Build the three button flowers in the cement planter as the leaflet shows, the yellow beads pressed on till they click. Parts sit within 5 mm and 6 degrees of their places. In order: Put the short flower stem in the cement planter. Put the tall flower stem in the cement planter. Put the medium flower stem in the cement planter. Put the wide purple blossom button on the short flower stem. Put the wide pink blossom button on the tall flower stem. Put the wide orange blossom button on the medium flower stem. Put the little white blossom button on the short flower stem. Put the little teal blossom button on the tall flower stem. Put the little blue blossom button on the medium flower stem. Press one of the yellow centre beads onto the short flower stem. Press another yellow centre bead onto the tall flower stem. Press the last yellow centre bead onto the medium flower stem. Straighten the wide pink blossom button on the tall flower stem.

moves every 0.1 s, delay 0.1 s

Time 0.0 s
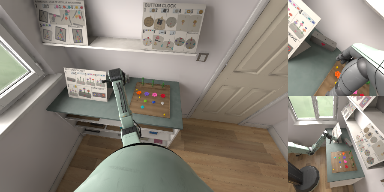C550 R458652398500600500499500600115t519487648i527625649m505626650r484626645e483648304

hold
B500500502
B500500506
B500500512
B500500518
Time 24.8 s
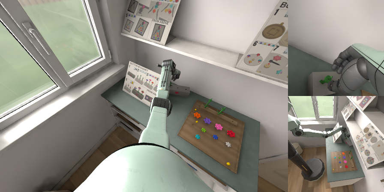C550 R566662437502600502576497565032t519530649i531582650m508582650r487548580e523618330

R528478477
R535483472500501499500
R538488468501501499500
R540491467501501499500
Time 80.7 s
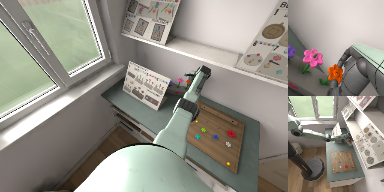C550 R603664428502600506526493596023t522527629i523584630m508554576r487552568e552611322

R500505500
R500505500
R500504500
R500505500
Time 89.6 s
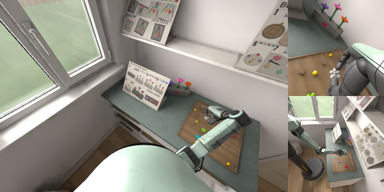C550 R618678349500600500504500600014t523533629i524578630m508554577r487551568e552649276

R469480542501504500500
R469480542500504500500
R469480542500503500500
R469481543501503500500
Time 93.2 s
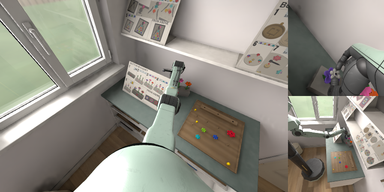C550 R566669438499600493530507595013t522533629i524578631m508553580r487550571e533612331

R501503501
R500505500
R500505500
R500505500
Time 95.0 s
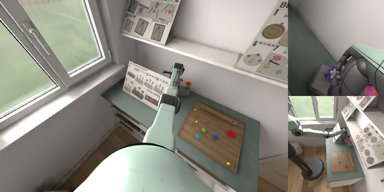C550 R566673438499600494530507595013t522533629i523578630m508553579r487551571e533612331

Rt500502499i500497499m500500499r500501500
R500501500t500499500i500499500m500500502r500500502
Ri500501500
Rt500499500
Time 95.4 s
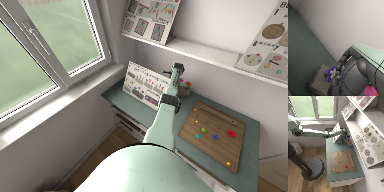C550 R566673438498600493530507595014t522532629i523577630m508553579r487551570e533612331

Rt500498500i500502500
Rt500498500i500503500
Rt500496500i499506500
Ri499506500
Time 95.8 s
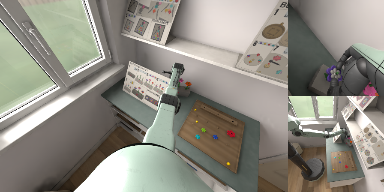C550 R566673438499600493530507595017t522530629i523580630m508553580r487551571e533612331

R500496500i499505501
R500490500t500499500
R500485496m500500502r500499502
R501482490t500501500i500499500m500499506r500498505
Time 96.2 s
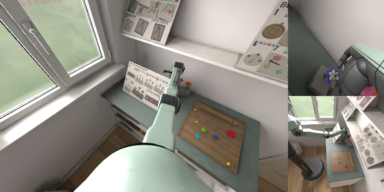C550 R566670438499600493530507595023t522527629i522585631m508553580r487551571e533612331

R502483482m500500507r500499506
R503484476m500500506r500499506
R504486472m500500504
R505487467500499500500
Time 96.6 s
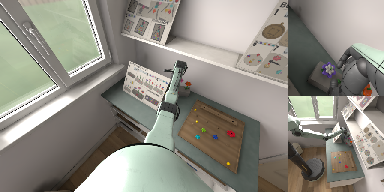C550 R567663429499600494530506595021t522528629i522584631m508553587r487549578e532621325

R506488462r500500501
R507489458
R510491453m500500501
R512495449500499501500
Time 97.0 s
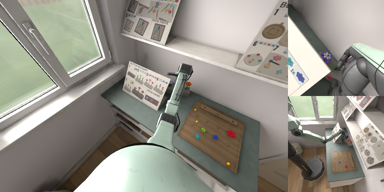C550 R569658412500600495529505595021t522529629i522584631m508553589r487549579e533633315

R514501448
R517507448
R519513450499499500500
R520518452500499500500
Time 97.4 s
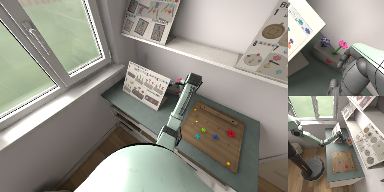C550 R576659390499600497529504596021t522529629i522584631m508553590r487549579e534645301

R521522454500499500500
R522524455
R521525456500499500500
R521526456
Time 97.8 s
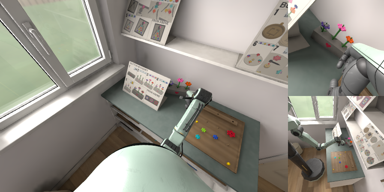C550 R585669370500600498527502596021t522529629i522584631m508553590r487549579e534654286

R520525456500499500500
R519524455
R519522454500499500500
R518520453
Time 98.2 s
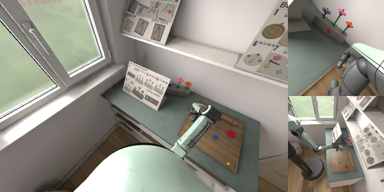C550 R594679350500600498526501597021t522529629i522584631m508553590r487549579e532660272

R517519452501500500500
R516517452
R514515455
R512513460499499500500
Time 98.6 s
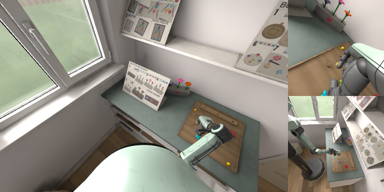C550 R601687329500600500525500597021t522529629i522584631m508553590r487549579e529663261

R509510470
R506507481
R502504491
hold
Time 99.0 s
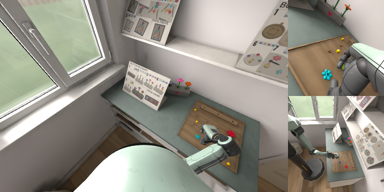C550 R604691317500600500524500597021t522529629i522584631m508553590r487549579e528664256

hold
hold
hold
R500499500
hold
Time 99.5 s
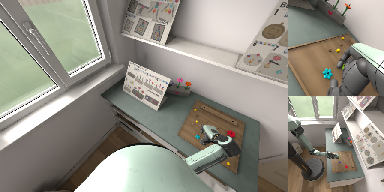C550 R604691317500600499524501597021t522529629i522584631m508553590r487549579e528664256

R500499500
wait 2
R500500501
R498501502501497500500
R497503504501494500500
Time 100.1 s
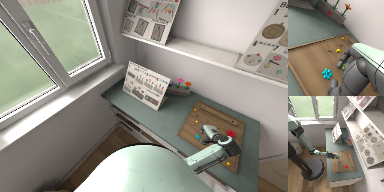C550 R605691317500600499525501597021t522529629i522584631m508553590r487549579e528664256

R496505504500491500500
R496507505500487500500
R496508505500485500500
R497509503500486500500
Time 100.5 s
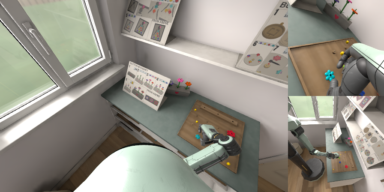C550 R603693319500600500511500599021t522529629i522584631m508553590r487549579e530663257

R498509501500490500500
R500509500500494500500
R500509500500497500500
R500509500
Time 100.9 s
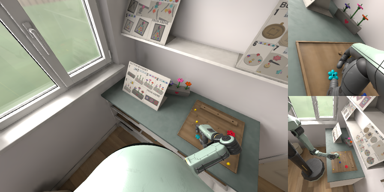C550 R602697320500600500494500600021t522529629i522584631m508553590r487549579e532663258

R500506500
hold
hold
Rt500503500i500497501
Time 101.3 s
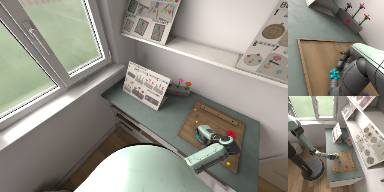C550 R602699320500600500494500600021t522529629i523584630m508553590r487549579e532663258

Rt500505500i500496501
Ri500495501
Ri501495500
Ri501495500
Rt500501500i501495500
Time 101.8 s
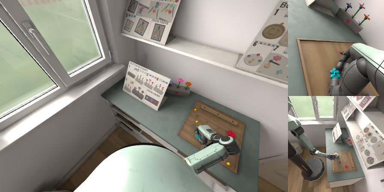C550 R602699320500600500494500600014t522533629i523580630m508553590r487549579e532663258

Rt500499499i500499500
Rt500501498i500497498m500500498r500500498
Rt501504498i501496498m500499496r500500496
hold
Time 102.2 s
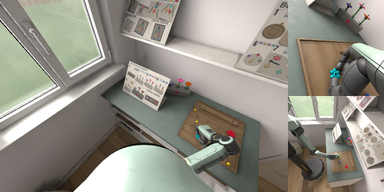C550 R602699320500600500494500600014t522532629i523578630m508553589r487549579e532663258

R500498500t501506498i501494498m500500496r500500497
R500494500m500500496r500500497
R500487501m500500496r500500497
R499479502i501493498m500500496r500501497
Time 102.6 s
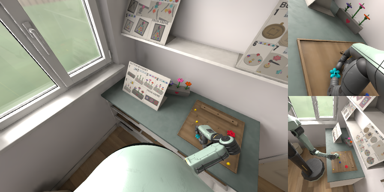C550 R602698320500600500494500600013t523533629i524578630m508552584r487549574e532663258

R498472509501501500500m500500496r500501497
R497467520501502500500
R495467532501502500500m500500497r500501497
R494470542502503500500
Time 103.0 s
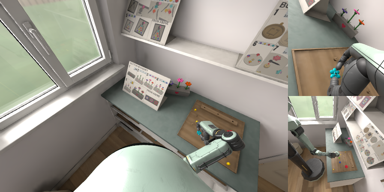C550 R601687325501600501495499600013t523533629i524578631m508552579r487550570e535661261

R493475548503504500500m500501498r500501498
R492478550503505500500
R492480551503505500500
R492482552503505500500
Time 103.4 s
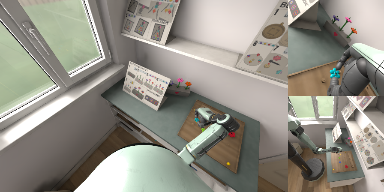C550 R598675345501600504501496600013t523533629i524578631m508553577r487551568e539658270

R492483552504505500500
R492483552504505499500
R492482552504505499500
R492482552504505499500
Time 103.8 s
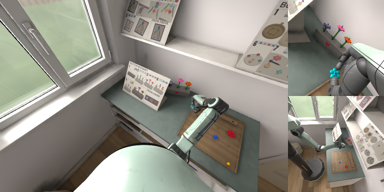C550 R595668368501600507509492599013t523533629i524578631m508553576r487551568e541653281

R492483552504505499500
R492483552504505499500
R492483552504505499500
R492482552504505499500
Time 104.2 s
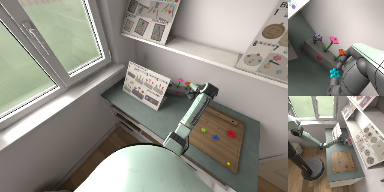C550 R591660391502599512516488598013t523533629i524578631m508553576r487551568e542646294

R492482552504505499500
R493483552503505499500
R493484550503504499500
R493484547503503499500
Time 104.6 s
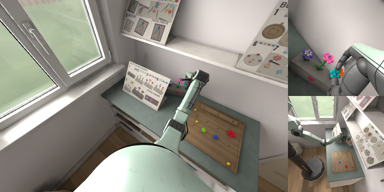C550 R588652414504599515523484596013t523533629i524578631m508553576r487551568e542635309

R494487539503502499500
R496490527502502499500
R498495516
hold
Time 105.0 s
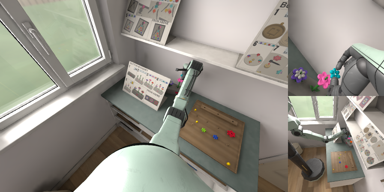C550 R585646431504598517526482595013t523533629i524578631m508553576r487551568e541624319

R501500500501500500500
hold
hold
hold
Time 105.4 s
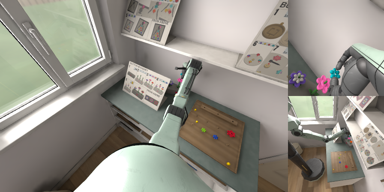C550 R585646433505598518527481595013t523533629i524578631m508553576r487551568e541623320

R500506501499500500500
R500512501497500501500
R500517501495500501500
R500519501494500501500
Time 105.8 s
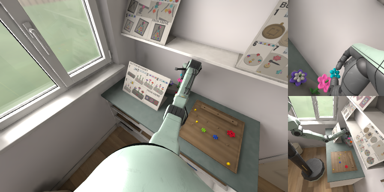C550 R585648433504599516527483595013t523533629i524578631m508553576r487551568e541622321

R499517501496500501500
R499513501
R500507500
R500502499500500500500t499505498i501493497m500501499r500501499
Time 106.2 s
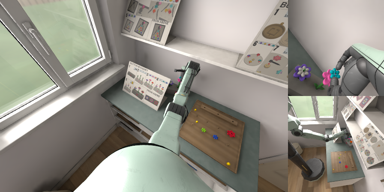C550 R585656433503599510527489596013t523533629i524578631m508553576r487551568e541620322

hold
hold
hold
hold
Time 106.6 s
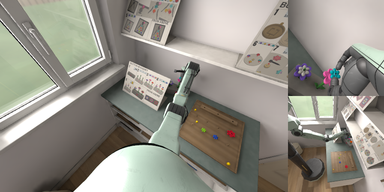C550 R585656433503599510527489596014t522533629i524578631m508554576r487552567e541620322

R499501499
R499503499
R500505500
R500505500
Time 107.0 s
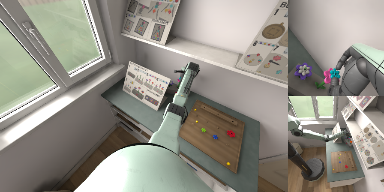C550 R585657433503599510527489596014t522533629i524578631m508554575r487552567e541621322

R500505500
R500506500
R500506500
hold
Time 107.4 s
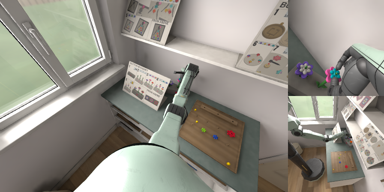C550 R585660433503599510527489596014t522533629i524578631m508554575r487552567e541621322

hold
R500501500
hold
hold
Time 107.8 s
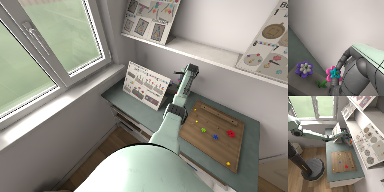C550 R585660433503599510527489596014t522533629i524578631m508554575r487552567e541621322

R499502500
hold
hold
Rt501504499
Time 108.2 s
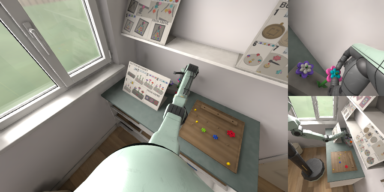C550 R585660433503599510527489596014t522533629i524578631m508554575r487552567e541621322

R500501500t500502500i500497499
Rt500499500i500501500
hold
Rt500499500
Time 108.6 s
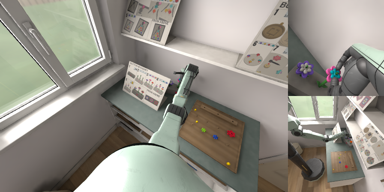C550 R585660433503599510527489596014t522533629i523578631m508554575r487552567e541621321

Rt500498500i500502500
Rt500497500i500503500
R500499500t500494500i499505500
R500494500t500494501
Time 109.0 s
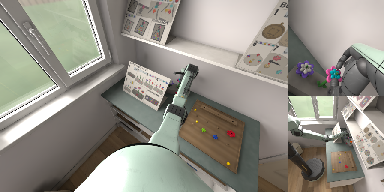C550 R585660433503599510527489596018t522530629i523581631m508554575r487552567e541621321

R501489499t500497500
R504488492t500501500m500499505r500498505
R509491482m500498508r500497507
R515495470499499500500t500502500m500499510r500497509
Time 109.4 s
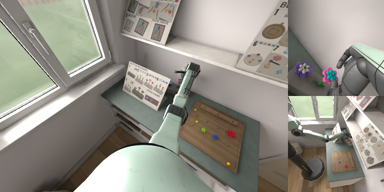C550 R586656430503599510527489596023t522527629i523584631m508553578r487551570e542622321

R520495460m500500507r500499507
R523496453499499501500m500500505r500500505
R524498449498499501500m500500503r500500503
R524500449
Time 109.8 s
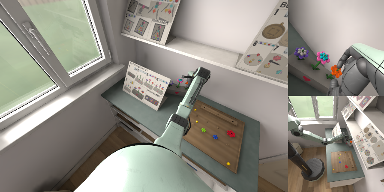C550 R595654412503599510526490596021t522528629i523584631m508552588r487549578e545631311

R524502449498499501500m500500501
R523504449497499501500
R523506449497499501500
R522509449497499501500
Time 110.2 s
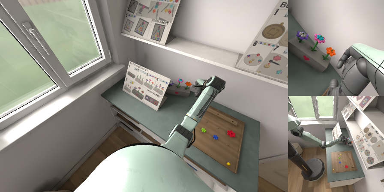C550 R605655390502600508525492597021t522528629i523584631m508552589r487548579e549638299

R521511449497498501500
R521513449
R522514449498499501500
R521515450497499501500
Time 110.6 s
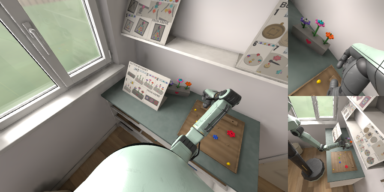C550 R614660367502600505523494597021t522528629i523584631m508552589r487548579e552644287

R521515450497499501500
R521514450498499501500
R522514450498499501500
R522513450498499500500
